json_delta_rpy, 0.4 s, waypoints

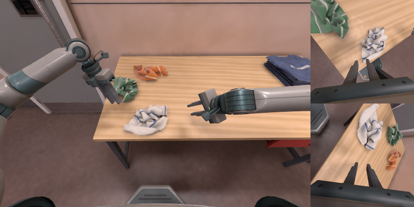R 512 -185 937, 50 28 -82, 73 37 57, 34. L 539 196 972, -11 -29 -95, -32 -89 31, 30. Base. Head 0 50. Camera 132 0 1441, 64 0 -77, 0 -100 0

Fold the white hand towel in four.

{"right": {"position": {"x": -2.2, "y": 24.2, "z": -35.2}, "rotation": {"roll": 4.6, "pitch": -8.0, "yaw": 17.9}}, "left": {"position": {"x": -11.7, "y": -19.2, "z": -29.7}, "rotation": {"roll": -2.6, "pitch": 2.5, "yaw": -29.6}}, "base": {"forward": 0.1, "left": 0.0, "turn_left": 0.0}}
